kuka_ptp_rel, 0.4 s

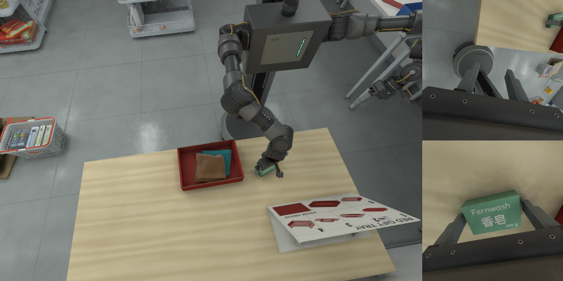R joints 96 9 -120 70 -64 15 -49, 611 -143 20, 0 0 -100, 37 -93 0, 107. L joints 127 66 -116 123 -63 31 -23, 424 309 221, 2 -47 -88, 3 -88 47, 50. Torso joints 681. Base. Camera 921 -436 995, -45 3 -89, 12 99 -2

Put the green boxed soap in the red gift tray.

R: PTP_REL {A1 -0.02, A2 0.10, A3 0.00, A4 0.13, A5 0.01, A6 -0.06, A7 0.02}
R: GRIP(101.0)
